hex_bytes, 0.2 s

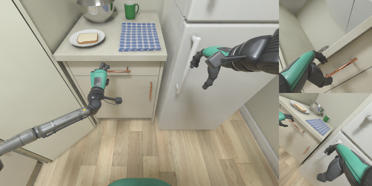R 205 294 320, -2 99 17, -17 -17 97, 75, tips 15 2 125, 23 91 126, 6 92 125, -10 40 66, -22 39 59. L -173 461 508, 1 54 84, 0 84 -54, 52, tips 15 -13 124, 24 -80 125, 7 -80 125, -10 -40 66, -21 -39 60. Base. Head 0 44. Camera 497, 0 77 63, 100 0 0

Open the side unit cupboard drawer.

80080080080080080037280080080080080080080080080080080080080080080082080389887E7FA807755800800800800800800800800800800800800800800800800800800800800
